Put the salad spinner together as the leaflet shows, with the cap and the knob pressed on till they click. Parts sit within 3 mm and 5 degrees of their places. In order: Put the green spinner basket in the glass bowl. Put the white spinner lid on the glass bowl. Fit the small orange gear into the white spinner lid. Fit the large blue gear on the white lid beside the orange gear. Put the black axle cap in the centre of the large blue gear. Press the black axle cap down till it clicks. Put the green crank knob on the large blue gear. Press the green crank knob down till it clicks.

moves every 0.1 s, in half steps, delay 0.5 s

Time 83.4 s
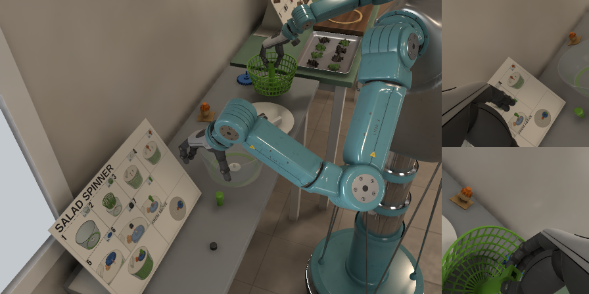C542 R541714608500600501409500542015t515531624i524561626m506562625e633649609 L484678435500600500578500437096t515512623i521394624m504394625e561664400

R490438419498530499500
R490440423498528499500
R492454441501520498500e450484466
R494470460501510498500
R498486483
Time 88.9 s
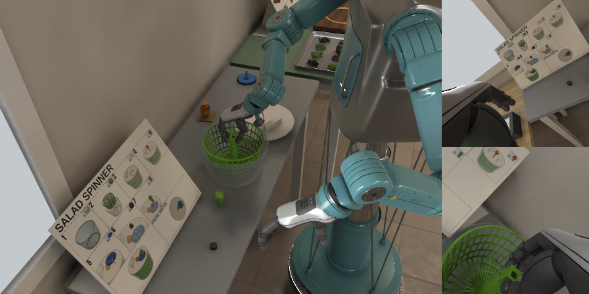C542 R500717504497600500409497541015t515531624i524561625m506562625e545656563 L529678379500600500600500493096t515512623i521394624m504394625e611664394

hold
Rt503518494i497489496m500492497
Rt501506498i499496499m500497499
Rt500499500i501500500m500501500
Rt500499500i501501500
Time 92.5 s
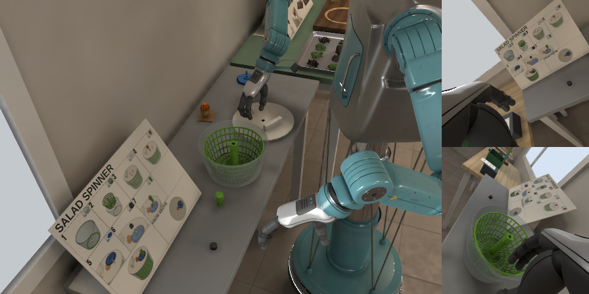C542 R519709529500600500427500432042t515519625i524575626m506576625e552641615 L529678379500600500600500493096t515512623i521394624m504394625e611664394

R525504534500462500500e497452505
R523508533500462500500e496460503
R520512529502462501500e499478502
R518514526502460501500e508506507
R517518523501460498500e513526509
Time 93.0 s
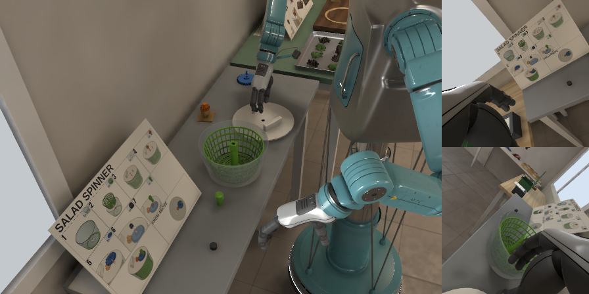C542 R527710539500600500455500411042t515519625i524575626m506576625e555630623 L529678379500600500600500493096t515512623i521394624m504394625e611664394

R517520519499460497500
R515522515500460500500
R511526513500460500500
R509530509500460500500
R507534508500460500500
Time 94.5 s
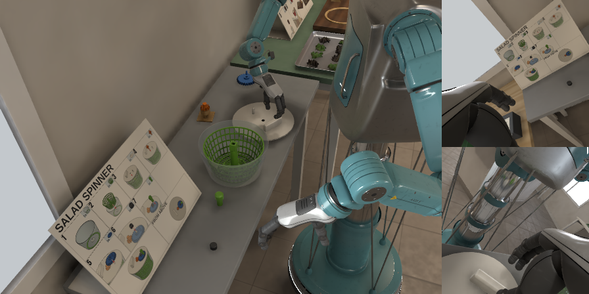C542 R536728552500600500554499416042t515519625i524575626m506576625e553639618 L529678379500600500600500493096t515512623i521394624m504394625e611664394

R501536503t500509500i500491500m500492500
R501544503t500513500i500487500m500488500
R500540500t500512500i500488500m500488500
R500536500t500504499i500497499m500498499
R500530500t501514496i499492498m500494498
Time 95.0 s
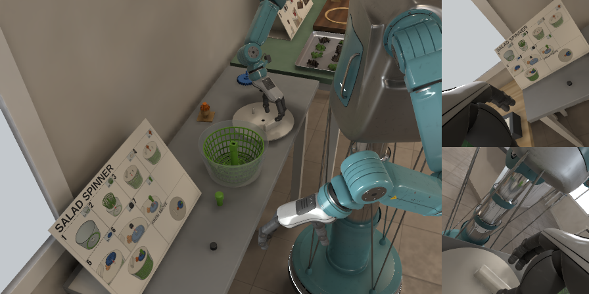C542 R536730552500600500560499420042t515519625i524575626m506576625e552640615 L529678379500600500600500493096t515512623i521394624m504394625e611664394

R500518500t502523491i498487496m500489496
Rt503529487i497484494m499486494
hold
Ri498484494m499487494
Ri498484494
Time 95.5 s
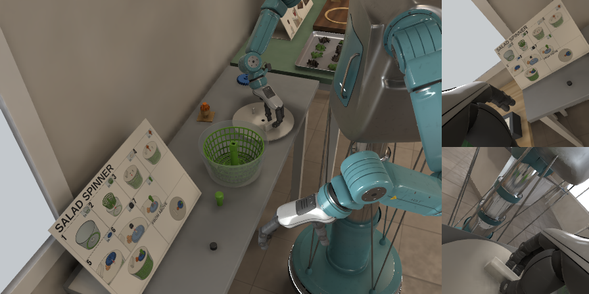C542 R536740552500600500559500419015t515532625i524562626m506563625e553647612 L529678379500600500600500493096t515512623i521394624m504394625e611664394

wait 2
R501494503
R501480503
R500466500e495472513
R498462499
R500472500
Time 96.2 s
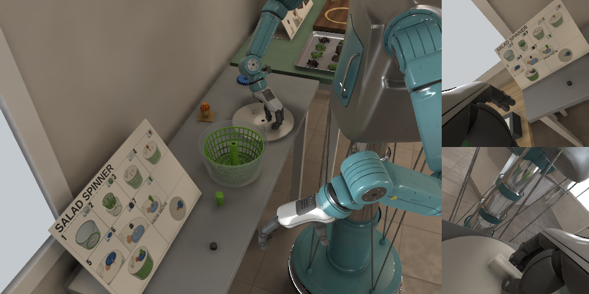C542 R536742552500600500559500419010t515536623i523560625m506561624e553648611 L529678379500600500600500493096t515512623i521394624m504394625e611664394

R500484500
hold
hold
R500500500
R500496500
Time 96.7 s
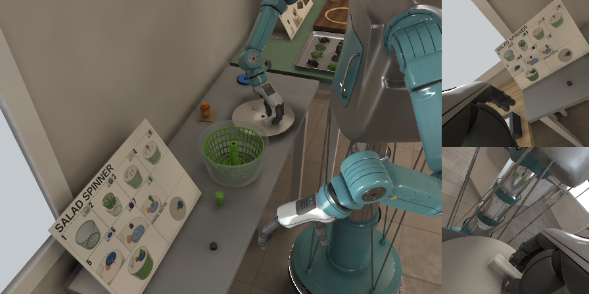C542 R536736552500600500559500419010t515535623i523560625m506560624e552644614 L529678379500600500600500493096t515512623i521394624m504394625e611664394

R500478500502506501500
R500454500502512501500
R501424498502520501500e509446537
R498404495502528501500e512434541
R489398483502534501500e508432532
R477404467502536501500e496440511
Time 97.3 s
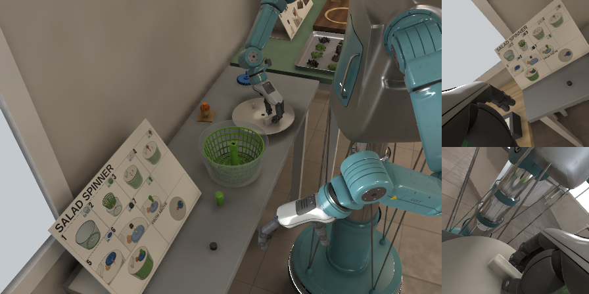C542 R536734552500600500559500419010t515535623i523560625m506560624e552643614 L529678379500600500600500493096t515512623i521394624m504394625e611664394

R463424443500538500500e478454486
R450448425501538498500e460468460
R443470413501534498500e451478441
R437484408502532501500e448484428
R438490406502532501500e451486420
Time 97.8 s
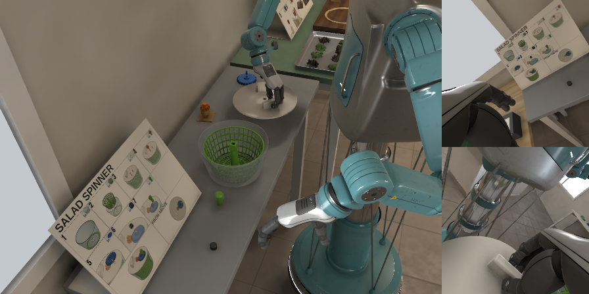C542 R535715551499600502541502409010t515535623i523560625m506560624e554630622 L529677379500600500600500493096t515512623i521394624m504394625e611664394

R438492406500532500500e454488413
R437492408500532500500e458486406
R435492407502530501500e465486403
R435492407502532501500e471492399
R437494408502534501500e481496403
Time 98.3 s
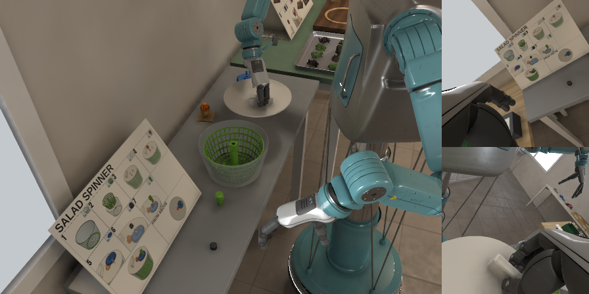C542 R523703532500600503511503401010t515535623i523560625m506560624e545622612 L528678379500600500600500493096t515512623i521394624m504394625e611664394

R442502415500532500500e489512409
R450512429500530500500e494522416
R464524453502524501500
R480530475502516501500
R493522492
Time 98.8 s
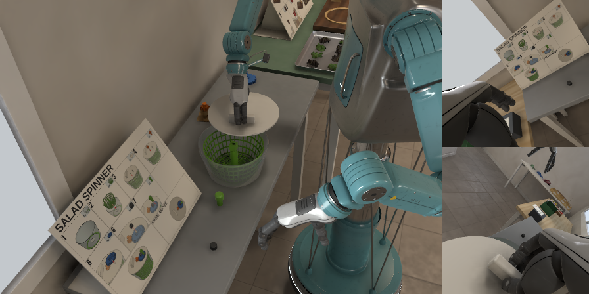C542 R506701508502600504483504401010t515535623i523560625m506560624e535619588 L529678379500600500600500493096t515512623i521394624m504394625e611664394

R498508499500504500500
hold
hold
hold
R500514500500498500500
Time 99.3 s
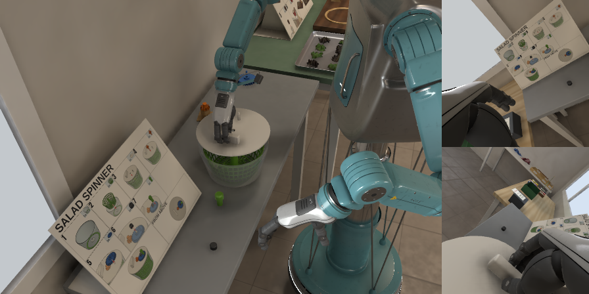C542 R496705492503600504461505408010t515535623i523560625m506560624e533623569 L528678379500600500600500493096t515512623i521394624m504394625e611664394

R500526500500496500500
R500530500
R500526500
R500524500e505528498
R500520500e504528500
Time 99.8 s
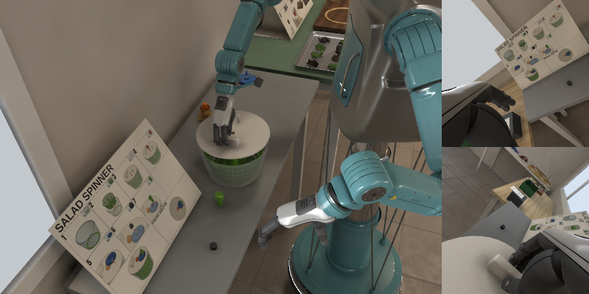C542 R495706492503600504460505409010t515535623i523560625m506560624e533624569 L529678379500600500600500493096t515512623i521394624m504394625e611664394

R499512502t502527488
hold
hold
hold
Rt501514495i499492497m500494497
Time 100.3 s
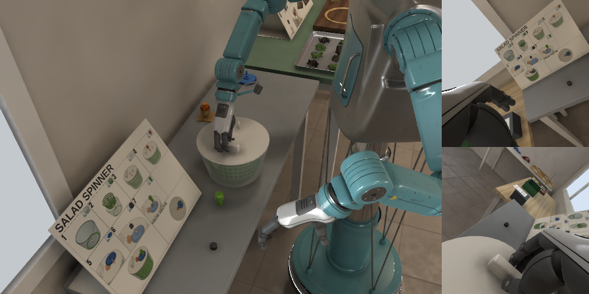C542 R495713492503600503461504408010t515535623i523560625m506560624e535631568 L529678379500600500600500493096t515512623i521394624m504394625e611664394

Rt501500500i500499500m500499500
R502500501t500499500i500501500m500501500
Rt500499500i500502500m500502500
Rt500499500i500502500m500502500
Rt500498500i500503500m500503500
Rt500491500i500508500m500508500
Ri500507500m500507501
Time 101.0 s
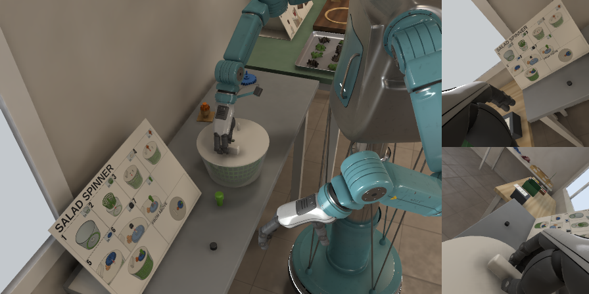C542 R495714492503600503461504408012t515534624i523561625m506561624e535633568 L529678379500600500600500493096t515512623i521394624m504394625e611664394

R500490500499500502500m500504501
R500478500496500503500
R499462502495500504500
R500454504494500506500t500497501i500503500m500503500
R496452523495508504500t500496501i500504500m500505500
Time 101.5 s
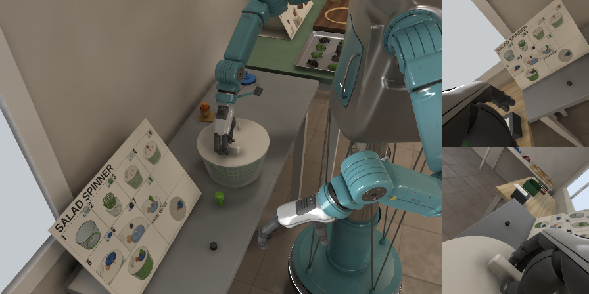C542 R495714492503600504461505408021t515530624i523565625m506566624e535633568 L529678379500600500600500493096t515512623i521394624m504394625e611664394

R491460545497520501500e499464552
R484480571500530500500t500498500e504478564
R479502591501536498500e509504574
R474516605501536498500e515514579
R474520609500534500500
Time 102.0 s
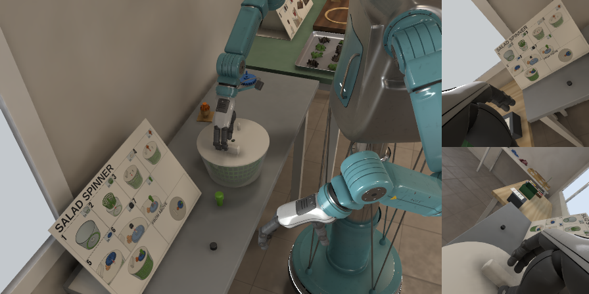C542 R495707492500600501461501408033t515523624i523571625m506570625e534627572 L529678379500600500600500493096t515512623i521394624m504394625e611664394

R474522609500532500500
R474522609500532500500
R474524609500532500500
R476524610500532500500e528512557
R475524612500534500500e527508549
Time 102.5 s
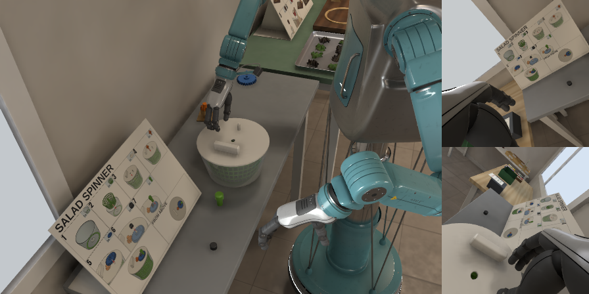C542 R491703511500600500439500421040t515520625i523574625m506575625e535624589 L529678379500600500600500493096t515512623i521394624m504394625e611664394

R473522611500534500500
R474522609500534500500
R473526606500534500500
R475530598500532500500
R477534583502530501500
